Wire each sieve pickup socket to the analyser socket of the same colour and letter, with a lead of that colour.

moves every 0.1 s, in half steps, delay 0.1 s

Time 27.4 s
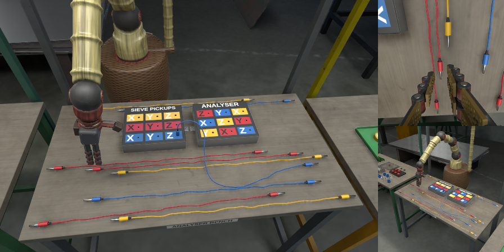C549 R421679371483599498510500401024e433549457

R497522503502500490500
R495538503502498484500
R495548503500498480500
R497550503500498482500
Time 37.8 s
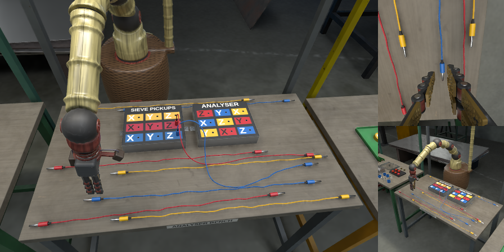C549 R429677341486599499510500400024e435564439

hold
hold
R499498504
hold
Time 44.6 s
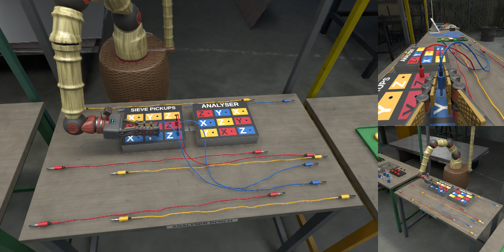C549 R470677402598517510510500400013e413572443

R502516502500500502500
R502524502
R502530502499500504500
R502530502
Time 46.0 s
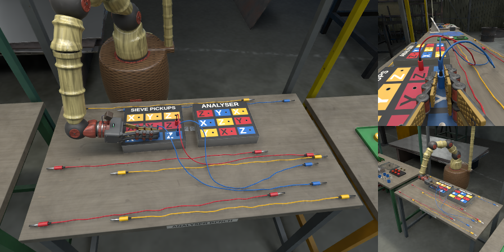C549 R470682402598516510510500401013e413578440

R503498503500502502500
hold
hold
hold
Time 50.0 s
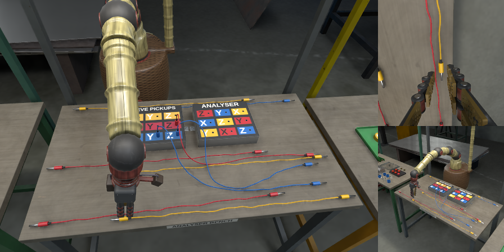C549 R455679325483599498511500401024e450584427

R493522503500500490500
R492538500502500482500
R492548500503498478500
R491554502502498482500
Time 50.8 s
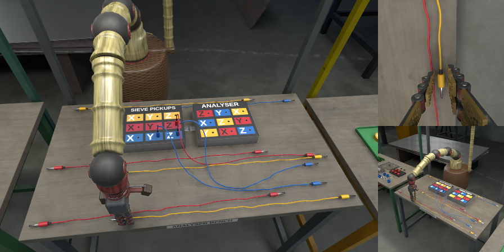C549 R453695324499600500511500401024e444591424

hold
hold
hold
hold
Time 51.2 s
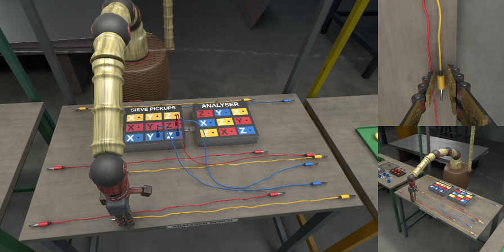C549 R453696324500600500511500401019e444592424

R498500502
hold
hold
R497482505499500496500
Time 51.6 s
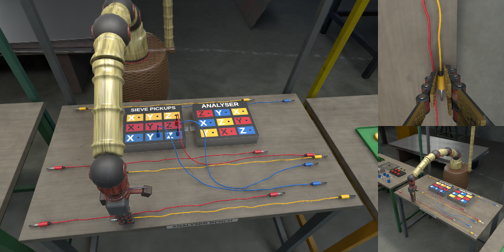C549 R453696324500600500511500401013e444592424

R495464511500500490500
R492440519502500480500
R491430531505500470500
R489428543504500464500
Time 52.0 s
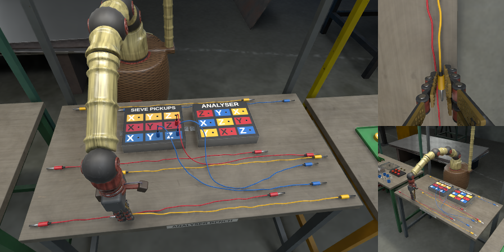C549 R453691326507600500511500401013e441586426

R492432556505500460500
R494438572505500460500
R498444590506500462500
R503450599506500464500
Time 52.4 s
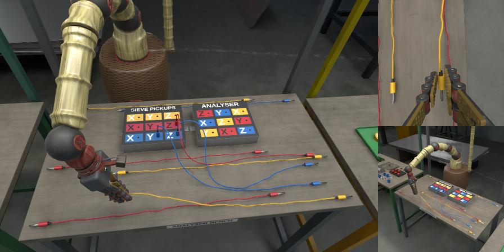C549 R451677337533594503511499401013e431571433

R504456603506500464500
R505462606505500466500
R505464606505498466500
R509466607506498464500
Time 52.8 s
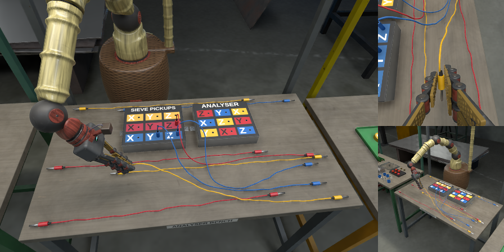C549 R453668361558581504510498400013e423555449

R513470607506498464500
R517478608506498464500
R521484609506498462500
R525490608507498461500
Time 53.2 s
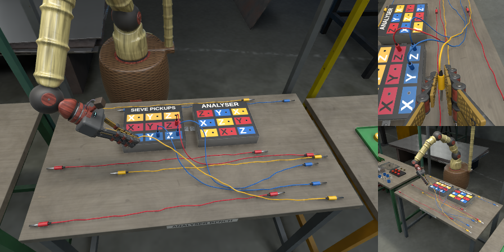C549 R455663381574566506510499400013e419550456

R530496605507498461500
R536506604505498460500
R539512601505500460500
R541516599504500462500
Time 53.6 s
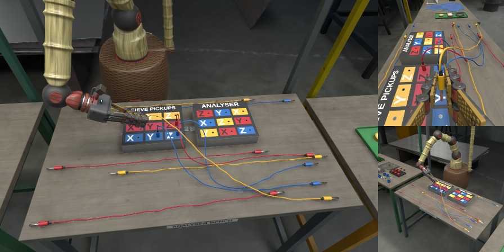C549 R462663403590543509510499400013e415551460

R544518596504498462500
R548522589504498464500
R552522577503498468500
R556522560504500474500
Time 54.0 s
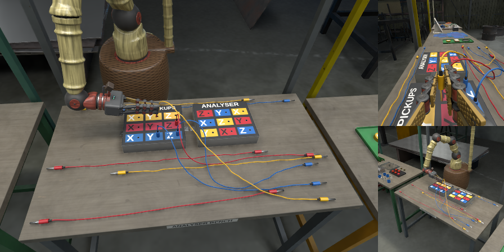C549 R472668424599513510510500400013e414562454

R558520542502500482500
R550516523501500488500
R538510513
R521504507500500498500
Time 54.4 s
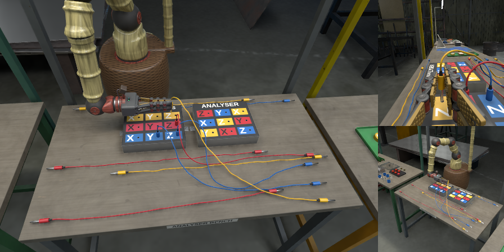C549 R483671431600501510510500400013e418569449

hold
hold
hold
hold
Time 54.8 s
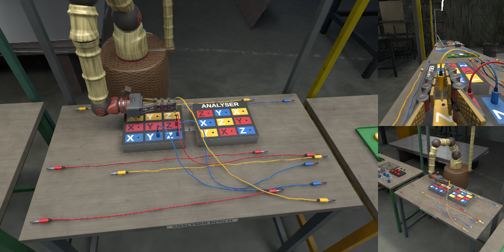C549 R486672432600500510510500400013e420570448

R500504498
R503510497
R502516498
R500516500
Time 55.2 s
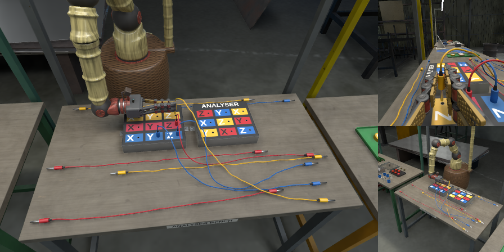C549 R486674431600500510510500400013e421573447

R500514502500500502500
R500514502499500506500
R500512502497500514500
R500508502497500522500
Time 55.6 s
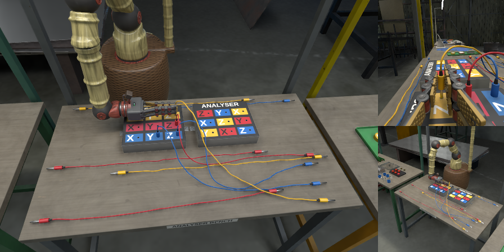C549 R486677431599502510510500400013e421574446

R498510502497500524500
R496512501497500522500
R498514500499500514500
R498514502500500510500
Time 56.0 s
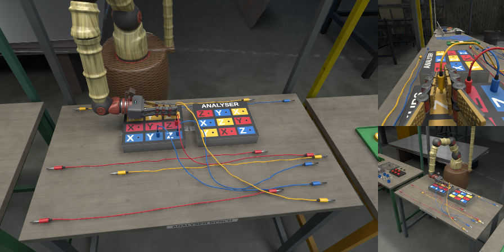C549 R487679431598514510510499400013e422568449

R498520502
R498524502500502508500
R500530502
R500530500500500510500
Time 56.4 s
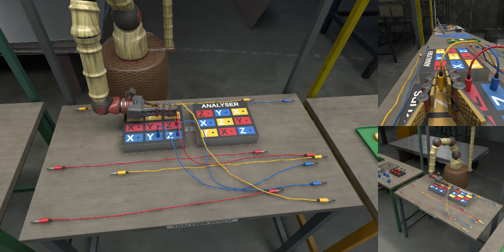C549 R486680431598516510510499400013e422568449

R500518500
hold
hold
R500506500499502504500
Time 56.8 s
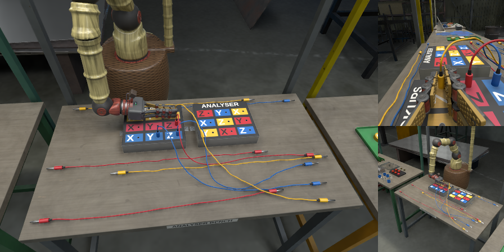C549 R486682431598517510510500401013e422570448

R498500500500502502511
hold
hold
R500498502
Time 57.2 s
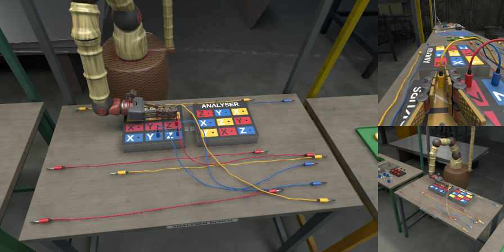C549 R486683431598517510510500400016e422569449

hold
R499494504500500500500
R496496501
R480492500500500502500
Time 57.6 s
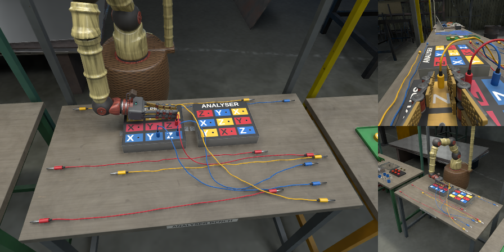C549 R486682431598518510510500400024e422569449

R464486498498500508500
R451472497498500518500
R448462495498500528500
R443458489496500536500
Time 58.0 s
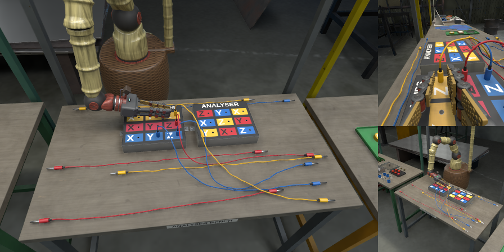C549 R477678430595529509509500400024e418558457

R437460480495498540500
R426466463495498540500
R419472451498498538500
R412478444498500538500
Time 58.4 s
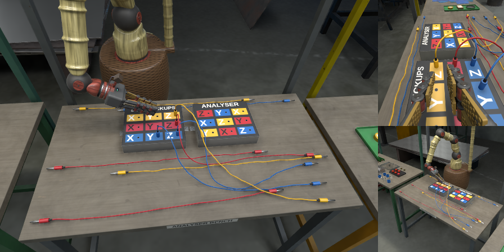C549 R464672425585552508510499400024e418546468

R413480442496500538500
R413480442496500538500
R411482441496498538500
R411486439495498540500
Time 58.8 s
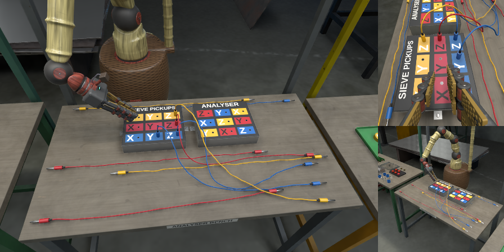C549 R445668412568573506510500400024e417539474

R413490440495500540500
R413494440495500540500
R413498442495500540500
R413500440495500540500
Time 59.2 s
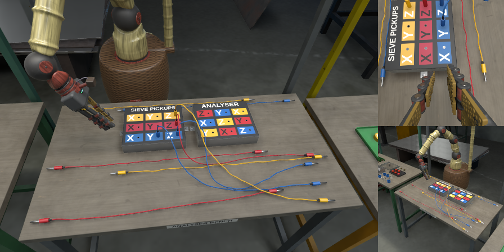C549 R426667400545589504510500401024e417537474

R413504440495500540500
R413508440495500540500
R415512442495500540500
R416514443495500540500
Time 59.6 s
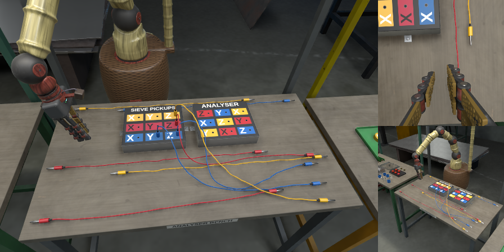C549 R405669385515599501510500401024e417540467

R420520445496500538500
R429528451496500536500
R440536458495500532500
R456534470497500524500
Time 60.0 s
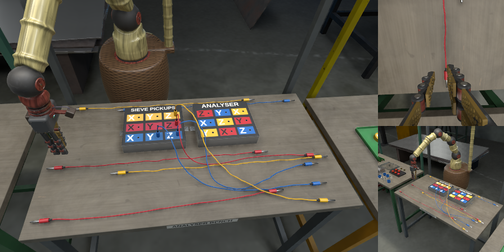C549 R391674376493600500510500401024e416545461

R471528481497500516500
R488514491498500510500
hold
R502498502
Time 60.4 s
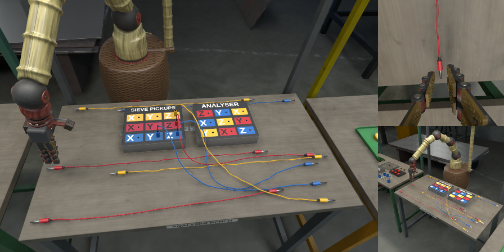C549 R385679371484599498510500400024e416549456

hold
hold
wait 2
R503496503
hold
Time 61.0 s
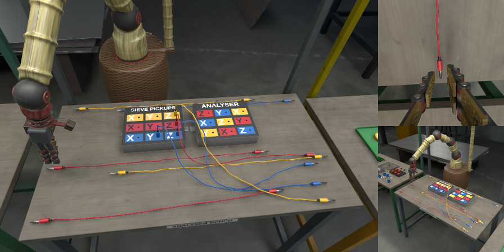C549 R385679372483599498510500400024e416549456

hold
hold
R502508502
R503524503500498500500
R505542505
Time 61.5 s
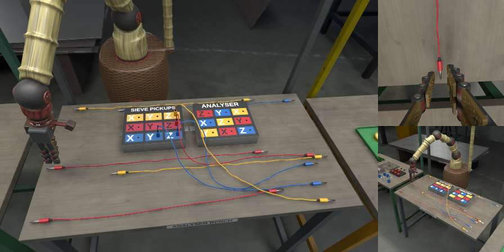C549 R385680372483599498510500400024e416550456

R505550505
R505552505
R503546505498498500500
R503534505
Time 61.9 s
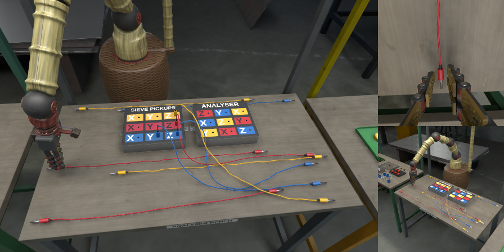C549 R386690372483599498511500401024e416554452

R502520502500500502476
R502508502500500502500
R502504502
hold
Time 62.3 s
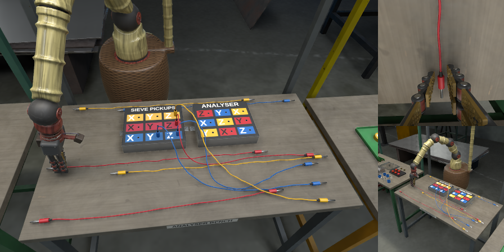C549 R386696372483598498512500401024e415557450

hold
hold
hold
hold
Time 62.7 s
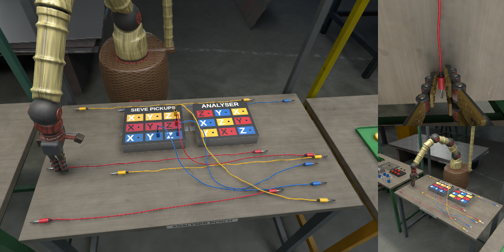C549 R386697372483598498512500401013e415557450

hold
R503482505501500496500
R505464505502500490500
R509444504502500482500
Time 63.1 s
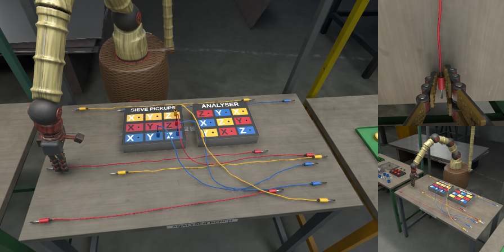C549 R387696373484599498512500401013e415557450

R517436508502500472500
R528432510503500466500
R543434511504500464500
R562440516504500464500
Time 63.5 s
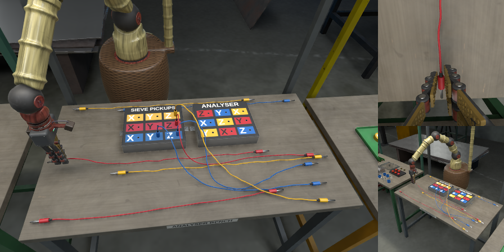C549 R390684374502600500512499401013e412551455

R582450520505500466500
R593460523505500470500
R599466524504500472500
R601470526504500472500
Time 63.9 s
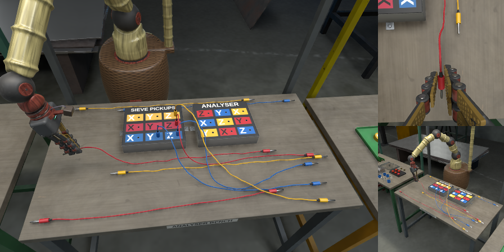C549 R405674377524597502511500401013e413547459

R599472526504500474500
R599472524502500474500
R599472526502500474500
R598472528504502472500
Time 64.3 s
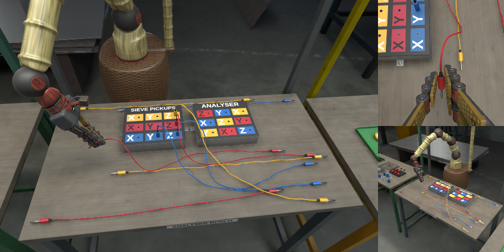C549 R426669382542591504511500401013e417544462

R595474531505500470500
R590478536503500466500
R582480539504500464500
R566486543504500462500
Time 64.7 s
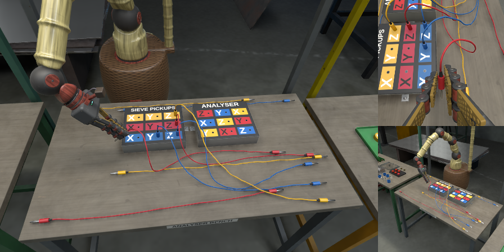C549 R446664388559580506511500401013e421542464

R551492546505500460500
R532500550505500460500
R517504551504500462500
R507510553504500462500
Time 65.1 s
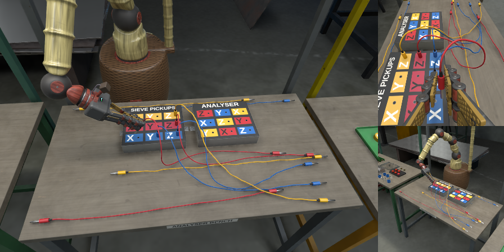C549 R458663399581558508511499401013e417546462

R501514551504500462500
R503516550504500464500
R511518550504500464500
R527520545505500468500
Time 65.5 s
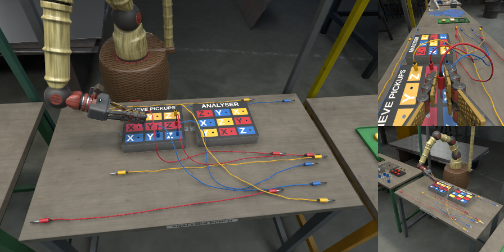C549 R459665408592537509510499400013e412553458

R539522535504500474500
R542516524502500484500
R536512514500500490500
R521504507
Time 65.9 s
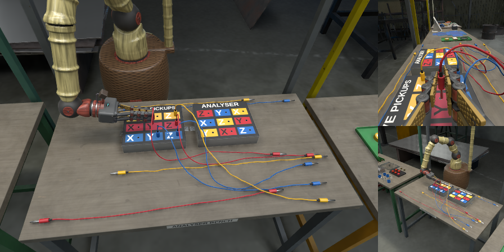C549 R466670415598519510510500400013e411563451

hold
hold
hold
hold
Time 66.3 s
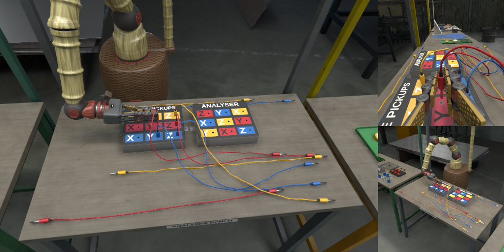C549 R468671415598517510510500400013e412564450

hold
R502504502
R502512502
R502516502
R500516502
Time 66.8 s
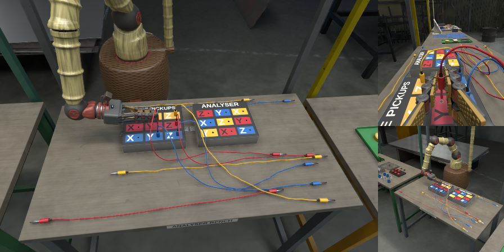C549 R468672415598517510510500400013e412565449

R501518504
R501520504
R500522502
R500520502500500502500
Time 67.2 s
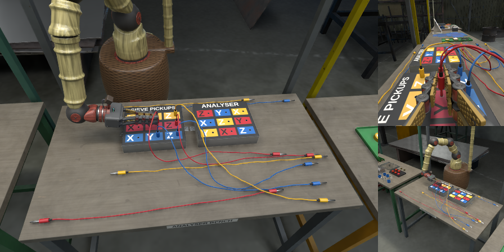C549 R468677416598517510510500400013e411569447

R502520502
R502516502
R502520502501500506500
R502524500500500508500
